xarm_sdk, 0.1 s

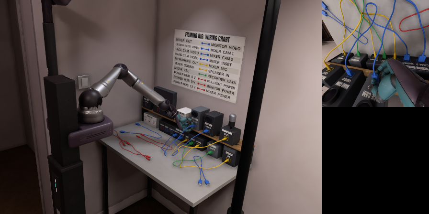R 682 -203 161, 68 -73 -4, -9 -3 -100, 0, tips 22 36 106, 18 57 109, 6 44 64, -10 41 57, -20 38 54. Base. Camera -593 -1186 858, 66 67 -34, 72 -69 5
arm.set_servo_cartesian([682.2, -202.7, 161.3, -92.4, -5.2, -137.0])
arm.set_gripper_position(0)
arm.move_thumb(21.9, 36.1, 106.0)
arm.move_index(18.4, 56.9, 108.6)
arm.move_middle(6.1, 44.1, 63.8)
arm.move_ring(-10.2, 41.3, 57.1)
arm.move_little(-20.3, 37.9, 54.0)
base.move(0.0, 0.0, 0.0)

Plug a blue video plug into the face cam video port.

arm.set_servo_cartesian([692.3, -200.5, 163.1, -92.2, -4.9, -136.7])
arm.move_thumb(22.1, 62.7, 85.5)
arm.move_index(25.5, 28.8, 84.8)
arm.move_middle(6.1, 44.1, 63.7)
arm.move_ring(-10.5, 41.5, 56.5)
arm.move_little(-19.4, 37.9, 54.8)
base.move(0.2, 0.0, 0.0)
